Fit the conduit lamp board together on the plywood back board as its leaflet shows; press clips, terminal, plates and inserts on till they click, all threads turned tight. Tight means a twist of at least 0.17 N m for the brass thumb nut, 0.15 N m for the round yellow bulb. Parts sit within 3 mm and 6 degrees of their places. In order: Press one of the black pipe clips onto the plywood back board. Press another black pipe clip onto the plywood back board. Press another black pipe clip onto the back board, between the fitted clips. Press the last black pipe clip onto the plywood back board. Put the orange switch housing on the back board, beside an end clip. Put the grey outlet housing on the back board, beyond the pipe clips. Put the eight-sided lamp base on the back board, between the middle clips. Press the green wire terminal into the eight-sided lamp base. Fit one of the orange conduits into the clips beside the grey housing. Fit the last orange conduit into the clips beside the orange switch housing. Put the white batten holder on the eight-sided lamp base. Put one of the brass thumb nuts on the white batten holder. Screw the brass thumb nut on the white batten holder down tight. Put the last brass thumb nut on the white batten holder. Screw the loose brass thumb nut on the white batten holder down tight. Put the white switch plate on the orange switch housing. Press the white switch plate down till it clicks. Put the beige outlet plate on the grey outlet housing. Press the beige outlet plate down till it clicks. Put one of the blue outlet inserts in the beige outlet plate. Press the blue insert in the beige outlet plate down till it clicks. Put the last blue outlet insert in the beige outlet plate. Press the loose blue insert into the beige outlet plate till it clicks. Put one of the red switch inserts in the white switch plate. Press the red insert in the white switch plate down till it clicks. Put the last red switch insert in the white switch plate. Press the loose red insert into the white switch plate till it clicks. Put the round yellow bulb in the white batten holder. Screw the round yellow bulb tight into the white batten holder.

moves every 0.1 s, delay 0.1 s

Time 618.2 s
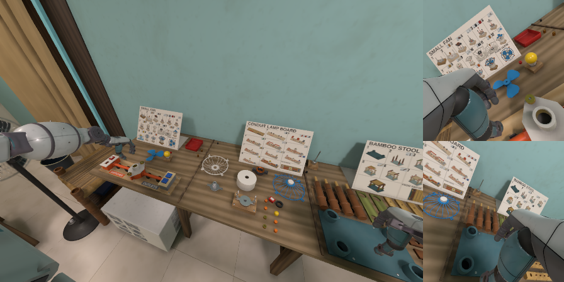C537 R637632298500600500564500577050t522510653i522606654m509554593e663548174 L362658427500600500464500407037t521471653i533414655m509413654e345552303

L502486499500501500500
L506473498500502500500
L518466495500502500500
L532469490500503500500
L543479488500503500500
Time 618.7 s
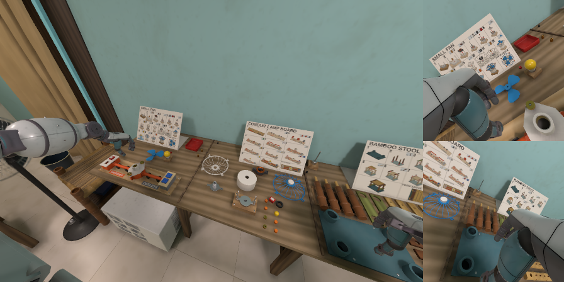C537 R638632298500600500564500577050t522510653i522606654m509554593e663548173 L368647425500600500462500407037t521471653i533414655m509413654e342550297

L550492486499503500500
L554499486499504499500
L554500486500504499500
L553500485500503499500
L553500484500503499500
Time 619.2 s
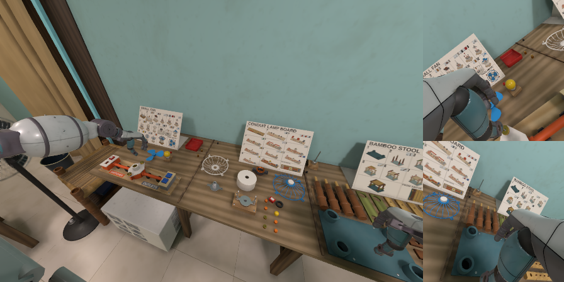C537 R637632298500600500564500577050t522510653i522606654m509554593e663548173 L393643418500600500457500410037t521471653i533414655m509413654e341549296

L553500485500504500500
L553500485499504500500e507497513
L553501485499503499500e508496515
L554499486500503499500
L553502484500504500500
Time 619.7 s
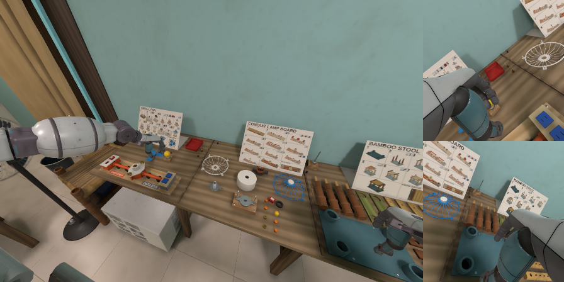C537 R638632298500600500564500577050t522510653i522606654m509554593e663548174 L422643410500600500452500413037t521471653i533414655m509413654e344549301

L553499485500504500500
L552500485499503500500
L553501485499503499500
L554500485500504499500e518500524
L553500485500504500500e521499526
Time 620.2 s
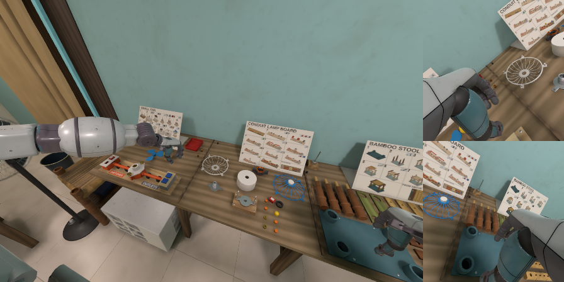C537 R637632298500600500564500577050t522510653i522606654m509554593e663548173 L453643400500600500446500416037t521471653i533414655m509413654e353549315

L553500485500503500500e523501527
L553501484500503500500e524503527
L553500484500504500500e526503527
L553499485500504499500e529503527
L553500485500503499500e531504528
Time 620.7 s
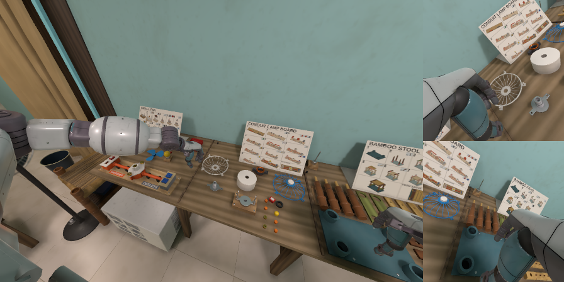C537 R638632298500600500564500577050t522510653i522606654m509554593e663549174 L483643392499600500440499420037t521471653i533414655m509413654e368551331

L553501485500503500500e533505528
L552500485500503500500e536505527
L553498486500504499500e537504525
L553501484500504500500e540506524
L552501484500503500500e542506523
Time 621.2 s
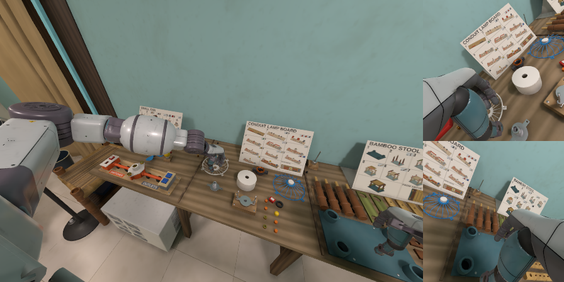C537 R637632298500600500564500577050t522510653i522606654m509554593e663548173 L512643384500600499435499424037t521471653i533414655m509413654e388553345

L553499485501503499500e543505522
L553501484500503500500e545507520
L553500485500503500500e546506518
L553498486500504499500e547504515
L552502484500504500500e548506514
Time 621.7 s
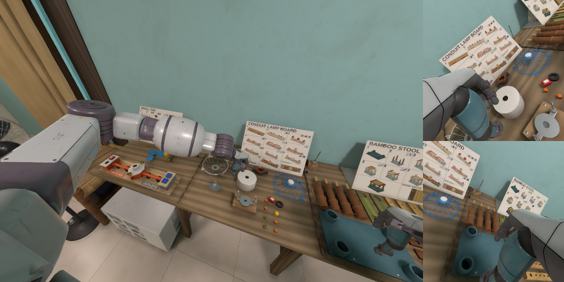C537 R638632298500600500564500577050t522510653i522606654m509554593e663549174 L541643376500600500431499428037t521471653i533414655m509413654e413556356

L553500485501503500500e549506512
L552504485501503499500e549508509
L550511485500503499500e548512506
L544524487500503499500e544519502
L537535489501503500500e538525499
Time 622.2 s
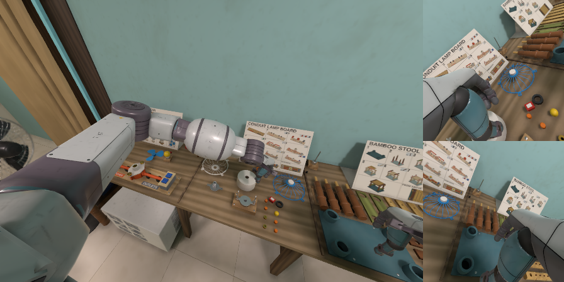C537 R637632298500600500564500577050t522510653i522606654m509554593e663548173 L569647367500600499427499432037t521471653i533414655m509413654e440562360

L525544493501504500500e528529496
L514548496500503499500e517530495
L505541499500502499500e507525495
L500530500e502519495
L498516500501501499500e499510497
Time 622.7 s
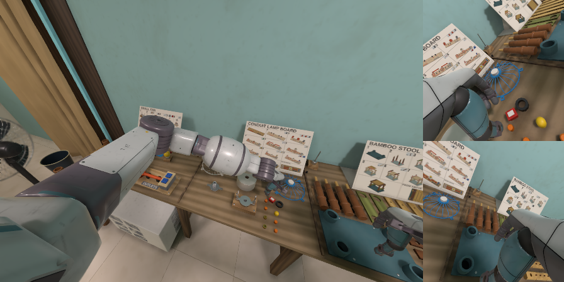C537 R637632298500600500564500577050t522510653i522606654m509554593e663548173 L579667364499600499423499436037t521471653i533414655m509413654e450573358

hold
hold
hold
hold
hold
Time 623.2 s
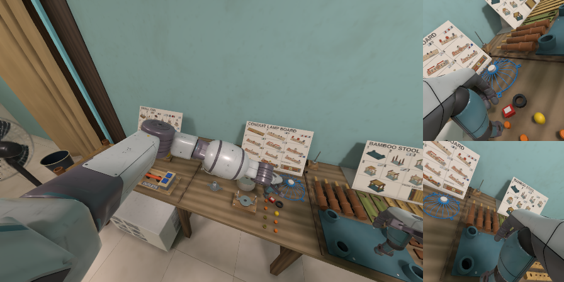C537 R637632298500600500564500577050t522510653i522606654m509554593e663548173 L579671364500600500423500436037t521471653i533414655m509413654e450576358

L506505496500499500500
L512511492
L513515490500499500500
L511515493
L506515496
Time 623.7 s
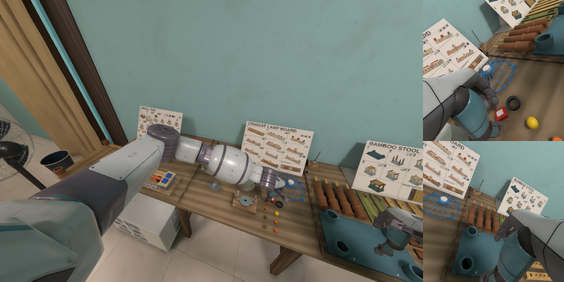C537 R637632298500600500564500577050t522510653i522606654m509554593e663548173 L583676361500600500424500435037t521471653i533414655m509413654e454580356

L502513499e504507497
L499509500e502503499
hold
hold
hold
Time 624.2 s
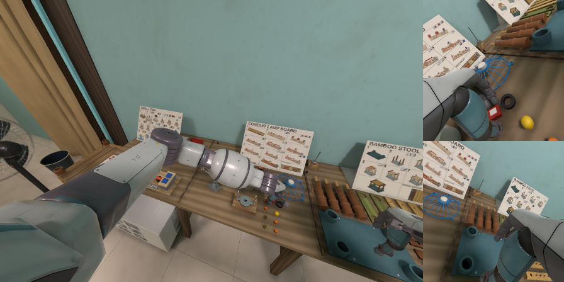C537 R637632298500600500564500577050t522510653i522606654m509554593e663548173 L584681360500600500424500435037t521471653i533414655m509413654e457583355

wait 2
Lt500497500i500503500m500503500
Lt500496500i500505500m500505500
Lt500496500
Lt500497500i500505500m500505500
Lt500497500i500505500m500505500
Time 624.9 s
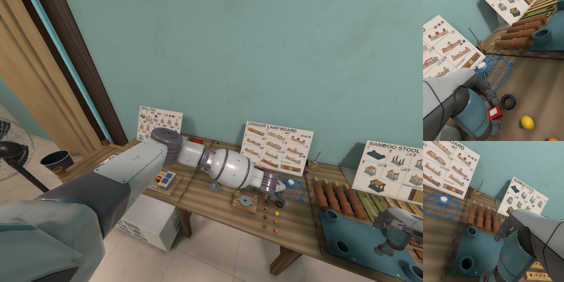C537 R637632298500600500564500577050t522510653i522606654m509554593e663548173 L584681360500600500424500435029t521468653i533418655m509417654e457583355

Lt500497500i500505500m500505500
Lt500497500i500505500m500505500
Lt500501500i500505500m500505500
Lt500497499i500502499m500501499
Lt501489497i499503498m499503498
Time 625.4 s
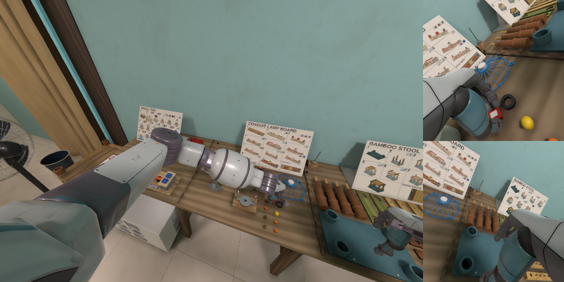C537 R637632298500600500564500577050t522510653i522606654m509554593e663548173 L584681360500600500424500435021t521467653i534425655m509424655e457583355

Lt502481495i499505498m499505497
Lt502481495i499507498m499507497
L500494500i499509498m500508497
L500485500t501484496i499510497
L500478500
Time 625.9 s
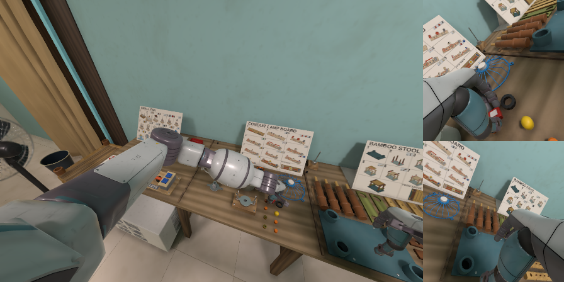C537 R637632298500600500564500577050t522510653i522606654m509554593e663548173 L584680360500600500424500435019t522463652i534424655m509424654e456583355

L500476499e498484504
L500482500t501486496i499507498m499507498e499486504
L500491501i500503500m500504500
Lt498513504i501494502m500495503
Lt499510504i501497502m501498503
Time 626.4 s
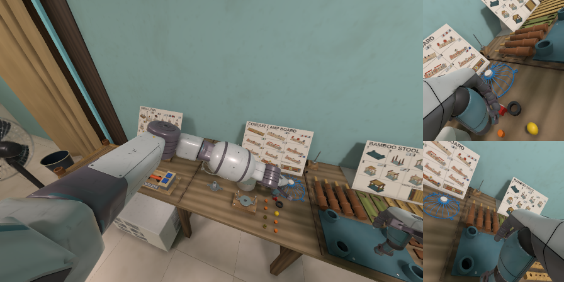C537 R637632298500600500564500577050t522510653i522606654m509554593e663548174 L584671360500600500424500435000t523448649i533433652m509433652e455577357

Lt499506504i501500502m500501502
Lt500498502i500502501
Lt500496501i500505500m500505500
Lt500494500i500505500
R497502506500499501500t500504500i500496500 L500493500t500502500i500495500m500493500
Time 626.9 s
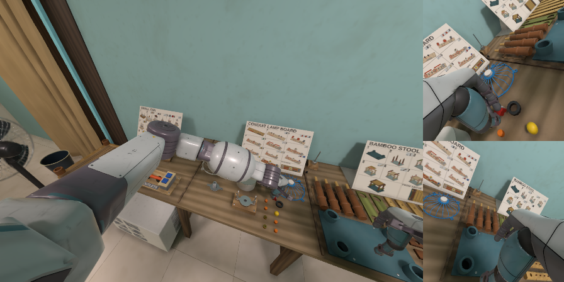C537 R637632298500600500564500577050t522510653i522606654m509554593e663548173 L584670361500600500424500435000t521454654i534433655m509434654e455577357

R491505516501497503500t500508500i500492500 L499480500t500507500i500490500m500489500
R485508528501494505500t500511500i500489500 L496467501t500512500i500485501m500486500e492479505
R479512537502492507500t500511500i500489500 L490457501500499500500t500512500i500488500m500488500e486472506
R476514543503491508500t500505500i500494500 L480455502t500511499i500489499m500489500e476471506
R475514545503491509500t500506499i501492499m500500499 L469459502e466473505
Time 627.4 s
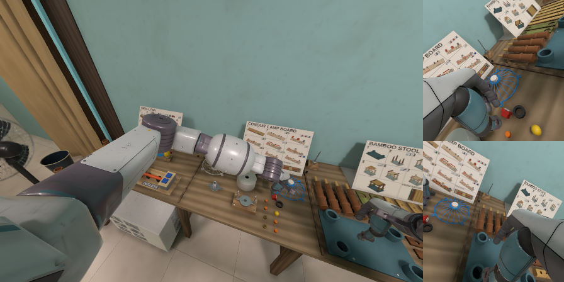C537 R630637312491600502555504583032t522522653i522594654m509554593e661576183 L581654361500600501424501435026t521465654i534419655m509418654e448566360

R474514545503491508500t500498500i500499500m499500500 L458468503499499501500t500504500i500496500e458477502
R474513544504491508500t500501500i500498500 L451477504e452482498
R475513544505491508500t500499501i500501501m500500501 L448486504499499500500e448486494
R476514544505491508500t501514498i502487498m501500498 L446494503499499500500e447490491
R476514544505491508500t500501500i500500501m501500500 L446497503e446492489
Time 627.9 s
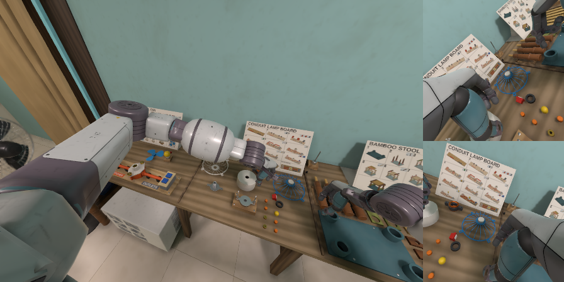C537 R615644337474597505539506592029t522523653i522591655m508554593e654600202 L557641362501600500425501434037t521471653i534413655m509413654e422557358

R475515544505491508500t500501500i499500500 L445497504499499501500e447493486
R476515544506492508500i499505501 L445497505e447493482
R476514543506492508500m499500501 L446496504e448492479
R481515533505494506500 L446497503500499500500e449492476
R489519519504496504500 L446498503e449493474
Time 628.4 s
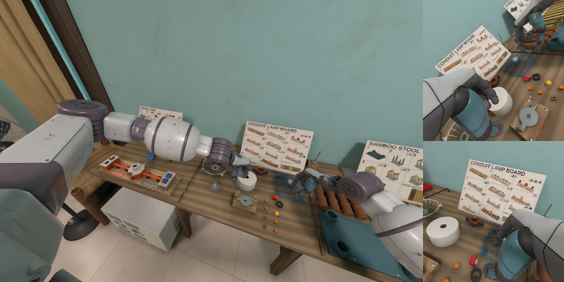C537 R601651361459591507522502597024t522527653i522589655m509554593e645614221 L527639364501600500426501433037t521471653i534413655m509413654e392553347

R497515507 L446496503e450493470
R500509501501500501500 L446496503499499501500e452493468
L446495504e454492465
L446498503499499501500e455494462
L446497504e458494460
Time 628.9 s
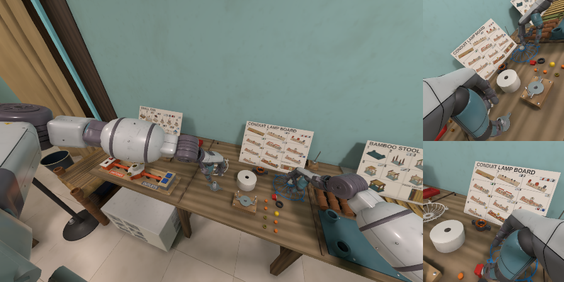C537 R599656364456589508520500598024t522527653i522589655m508554593e643616222 L500637366501600500427501432037t521471653i534413655m509413654e370550333

R500500500 L447497504500499500500e461495458
L447497504
L446496504500499501500
L446497503
L446497504499499500500
